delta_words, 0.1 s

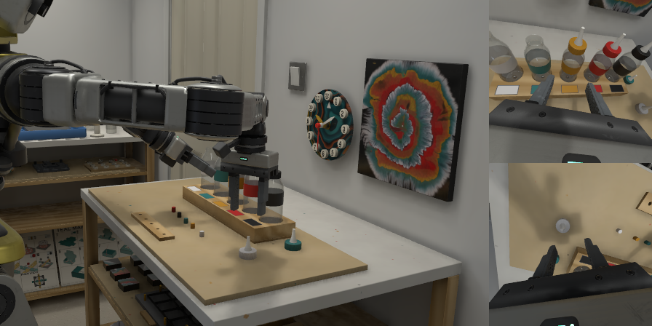R 18 335 1116, 0 100 0, -88 0 48, 53. L -83 309 1349, 79 57 24, 29 0 -96, 61. Base. Camera 448, 1 21 98, 100 -3 0

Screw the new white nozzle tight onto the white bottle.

R right 1 down 29 near 21 ccw 14
